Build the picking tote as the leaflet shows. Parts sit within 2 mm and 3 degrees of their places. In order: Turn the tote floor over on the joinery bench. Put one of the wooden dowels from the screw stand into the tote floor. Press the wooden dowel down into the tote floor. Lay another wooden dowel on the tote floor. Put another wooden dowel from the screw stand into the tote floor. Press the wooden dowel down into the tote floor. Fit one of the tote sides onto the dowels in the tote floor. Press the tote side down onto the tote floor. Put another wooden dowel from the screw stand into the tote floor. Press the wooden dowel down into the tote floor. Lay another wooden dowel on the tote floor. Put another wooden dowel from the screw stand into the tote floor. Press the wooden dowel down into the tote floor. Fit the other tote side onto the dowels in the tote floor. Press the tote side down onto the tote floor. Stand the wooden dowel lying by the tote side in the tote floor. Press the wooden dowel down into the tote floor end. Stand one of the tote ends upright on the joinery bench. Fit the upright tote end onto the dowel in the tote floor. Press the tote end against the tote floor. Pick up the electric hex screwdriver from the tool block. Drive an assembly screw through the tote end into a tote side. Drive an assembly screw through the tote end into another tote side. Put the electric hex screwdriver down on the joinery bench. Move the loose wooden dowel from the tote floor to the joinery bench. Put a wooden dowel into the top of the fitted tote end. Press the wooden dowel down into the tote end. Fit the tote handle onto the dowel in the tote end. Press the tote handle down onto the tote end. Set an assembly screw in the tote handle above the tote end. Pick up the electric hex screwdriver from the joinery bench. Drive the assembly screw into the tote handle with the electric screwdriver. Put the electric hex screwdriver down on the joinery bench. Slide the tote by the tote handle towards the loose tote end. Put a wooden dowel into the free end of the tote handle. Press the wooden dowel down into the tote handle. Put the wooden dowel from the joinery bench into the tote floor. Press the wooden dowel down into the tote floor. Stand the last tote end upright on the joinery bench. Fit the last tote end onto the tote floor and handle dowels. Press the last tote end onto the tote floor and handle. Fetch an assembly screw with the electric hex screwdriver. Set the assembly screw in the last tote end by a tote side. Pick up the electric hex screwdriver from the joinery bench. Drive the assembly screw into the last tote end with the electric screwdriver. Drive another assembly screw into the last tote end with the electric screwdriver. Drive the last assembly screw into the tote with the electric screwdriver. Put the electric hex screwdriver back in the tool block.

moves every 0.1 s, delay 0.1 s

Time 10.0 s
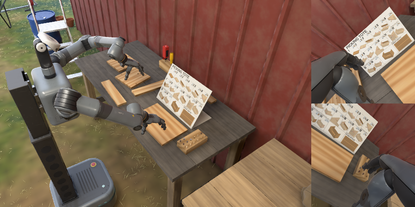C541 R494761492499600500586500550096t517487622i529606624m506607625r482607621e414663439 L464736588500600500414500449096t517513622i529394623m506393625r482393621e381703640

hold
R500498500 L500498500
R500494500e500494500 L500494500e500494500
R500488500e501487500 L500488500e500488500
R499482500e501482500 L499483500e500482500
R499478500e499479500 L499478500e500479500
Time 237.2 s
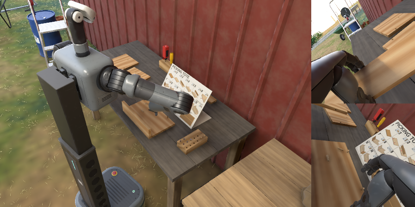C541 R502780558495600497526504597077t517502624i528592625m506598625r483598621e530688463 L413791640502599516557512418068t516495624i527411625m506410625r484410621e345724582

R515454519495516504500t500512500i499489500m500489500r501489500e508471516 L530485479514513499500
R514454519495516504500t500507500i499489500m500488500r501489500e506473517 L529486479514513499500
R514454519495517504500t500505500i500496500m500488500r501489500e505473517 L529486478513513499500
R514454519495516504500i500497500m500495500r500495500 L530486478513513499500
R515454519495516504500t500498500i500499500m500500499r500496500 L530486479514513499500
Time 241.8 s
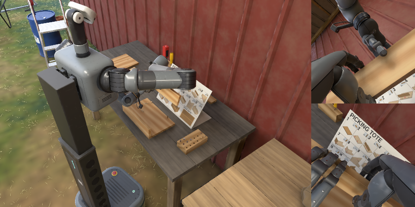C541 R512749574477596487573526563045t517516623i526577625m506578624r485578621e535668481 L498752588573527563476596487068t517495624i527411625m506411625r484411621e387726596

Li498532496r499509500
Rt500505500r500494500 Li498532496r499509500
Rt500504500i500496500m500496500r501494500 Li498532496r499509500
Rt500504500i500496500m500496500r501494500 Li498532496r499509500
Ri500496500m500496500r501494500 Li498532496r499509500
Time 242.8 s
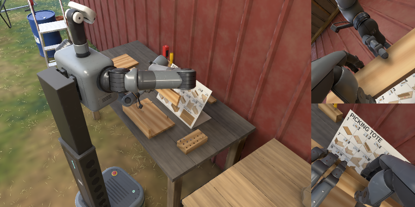C541 R512749574477596487573526563023t517527624i525566625m506566624r486562622e535668481 L498752587573526563476596488068t517495624i527411625m506411625r484411621e387726596

Rt500504500i500495500m500496500r500500499 Li498532496r499509500
Rt500499500i500495500m500496500 Li498532496r499509500
Rt500499500i500495500m500495500 Li498532496r499509500
Ri500501500m500495500 Li498532496r499509500
Rt502523493i499489496m500496498r500498500 Li498532496r499509500
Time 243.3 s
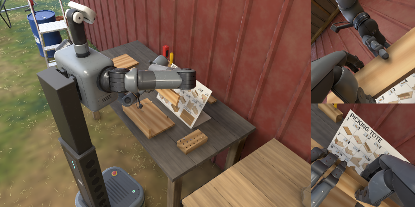C541 R512749574477596487573526563016t517528624i525560625m506560625r486561621e535668481 L498752587574526562476596488068t517495624i527411625m506411625r484411621e387726596

Rt505542480i498479490m500492495r500496499 Li498532496r499509500
Rt508552467i498470484m500486492r501493498 Li498532496r499509500
Rt508549469m500484492 Li498532496r499509500
Rt509549469i497469483r501492497 Li498532496r499509500
Li498532496r499509500
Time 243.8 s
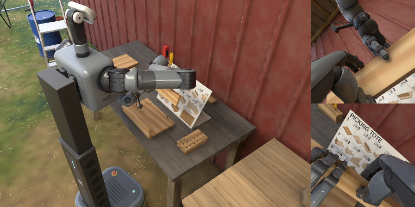C541 R512749574477596487573526563011t516533623i525560625m506560624r486560621e535668481 L498752587573527562476596487068t517495624i527411625m506411625r484411621e387726596

Li498532496r499509500
Li498532496r499509500
Li498532496r499509500
Li498532496r499509500
Li498532496r499509500
Li498532496r499509500
Li498532496r499509500
Li498532496r499509500
Li498532496r499509500
Li498532496r499509500
Li498532496r499509500
Lt504455491i499524498m500514498r499507500
Lt501484500i500508500m500505500r500502500
Lt500501500i500499500m500499500r500499500
Lt500501500r500498500
Lt500501500i500498500m500498500r500498500
Lt500501500i500498500m500497500r500497500
Lt500503499i501494500m500494500r500494500
Lt500510499i501492501m500490500r499490500
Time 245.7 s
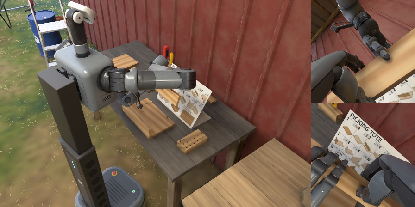C541 R512749574477596487573526563011t516533623i525560625m506560624r486560621e535668481 L498752587573526563476596487075t517500624i528409625m506408625r483408621e387726596

R499498500 Lt500514498i501490500m500487500r499487500
Lt500513498i501491498r499490500
Lt500505498
R500499500 Lt501500500
L498500499t500498501
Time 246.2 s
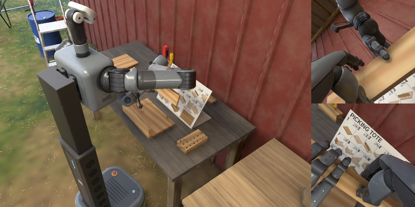C541 R512749574477596486573526563011t516533623i525560625m506560624r486560621e535668482 L498752587573526563476596487096t517515621i529395624m506394625r482393621e387726596

L491497493
L484494487
Rt510548469m500483491 L481493484
L482494485
L489496491
